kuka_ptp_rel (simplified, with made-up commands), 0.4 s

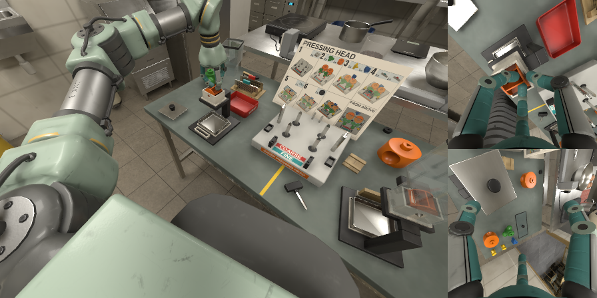R joints 125 65 -68 118 -150 156 -146, 403 -371 453, 54 -13 -83, 51 -74 44, 142, tips 0 -82 147, 71 41 147, -71 41 147. L joints 98 43 -89 72 -125 112 -22, 610 326 204, 11 -3 -99, 96 -25 11, 14, tips 0 16 146, 12 -8 146, -13 -7 146. Torso joints 318. Base. Head 27 52. Camera 93 33 566, 55 28 -79, 45 -89 0

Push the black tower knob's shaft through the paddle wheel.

L: PTP_REL {A1 3.47, A2 -0.89, A3 -1.16, A4 -1.92, A5 0.47, A6 2.91, A7 -2.45}
L: GRIP(15.7)
L: SET_thumb({thumb_x 0.0, thumb_y -1.3, thumb_z 0.3})
L: SET_index({index_x -1.5, index_y 1.2, index_z -0.5})
L: SET_middle({middle_x 1.9, middle_y 0.3, middle_z -0.7})
